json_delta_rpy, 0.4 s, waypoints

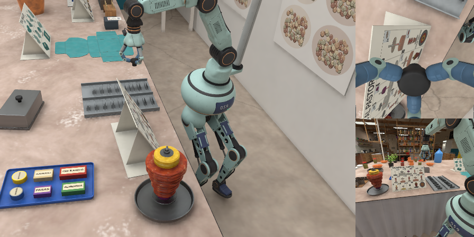R -75 -539 346, 0 0 -100, 50 86 0, 31, tips 0 -24 132, 20 11 132, -21 11 132. Base. Camera 1226 -1295 1060, -64 52 -56, 59 80 6

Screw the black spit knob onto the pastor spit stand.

{"arm": {"position": {"x": -0.1, "y": -0.8, "z": -0.5}, "rotation": {"roll": -0.1, "pitch": 0.1, "yaw": 0.0}, "grip": 0.12, "thumb": {"thumb_x": 0.0, "thumb_y": 4.3, "thumb_z": -2.3}, "index": {"index_x": -7.1, "index_y": -4.6, "index_z": -4.0}, "middle": {"middle_x": 6.8, "middle_y": -3.2, "middle_z": -3.6}}, "base": {"forward": 121.4, "left": -41.2, "turn_left": 0.0}}
